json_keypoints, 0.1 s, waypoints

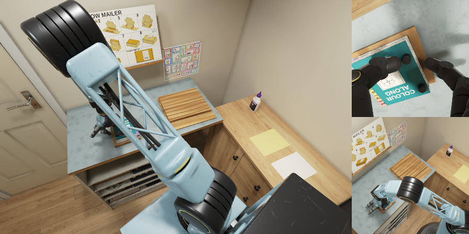R 678 61 88, 1 1 -100, 67 74 1, 37, tips 0 -27 169, 30 118 163, 0 34 176, -30 120 161. Camera -1 154 906, 51 -41 -76, -63 -78 0
{"arm": {"points": [677.4, 59.9, 208.0, 658.8, 39.2, 87.8, 697.2, 82.0, 88.2], "thumb": [0.0, -26.7, 169.0], "index": [30.3, 117.6, 163.0], "middle": [0.0, 34.0, 175.7], "ring": [-30.3, 119.8, 161.4]}}

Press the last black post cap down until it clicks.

{"arm": {"points": [674.6, 55.8, 213.0, 640.4, 18.1, 92.8, 709.1, 94.7, 93.2], "thumb": [0.0, -55.7, 176.1], "index": [30.3, 124.6, 156.6], "middle": [0.0, 49.0, 178.4], "ring": [-30.3, 125.2, 156.5]}}
